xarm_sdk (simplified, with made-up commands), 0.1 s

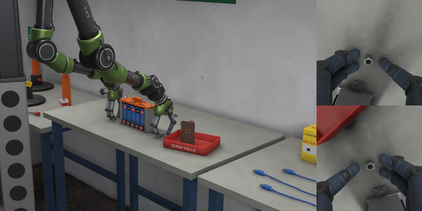R 516 43 18, 1 0 -100, -99 -17 -1, 30, tips 0 -24 146, 12 23 147, -12 23 147. L 370 357 18, 0 0 -100, 77 64 0, 29, tips 0 24 146, 12 -22 147, -12 -23 147. Base. Camera -117 -1840 708, 30 92 -27, 95 -31 0
right.set_servo_cartesian([516.2, 43.5, 18.5, -179.6, 0.1, -80.2])
right.set_gripper_position(202)
right.move_thumb(0.0, -24.1, 145.7)
right.move_index(11.5, 23.2, 146.8)
right.move_middle(-11.5, 22.7, 146.7)
left.set_servo_cartesian([370.1, 357.4, 17.9, 179.9, 0.0, 129.5])
left.set_gripper_position(197)
left.move_thumb(0.0, 23.7, 145.6)
left.move_index(11.5, -22.4, 146.7)
left.move_middle(-11.5, -23.0, 146.6)
base.move(0.0, 0.0, 0.0)

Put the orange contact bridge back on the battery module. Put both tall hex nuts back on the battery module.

right.set_servo_cartesian([516.1, 43.2, 18.3, -179.7, 0.1, -80.2])
right.set_gripper_position(139)
right.move_thumb(0.0, -19.1, 145.7)
right.move_index(11.5, 18.2, 146.8)
right.move_middle(-11.5, 17.7, 146.7)
left.set_servo_cartesian([370.3, 357.6, 17.9, 179.9, 0.0, 129.6])
left.set_gripper_position(144)
left.move_thumb(0.0, 19.2, 145.6)
left.move_index(11.5, -17.9, 146.7)
left.move_middle(-11.5, -18.5, 146.6)
base.move(0.1, -0.1, 0.0)
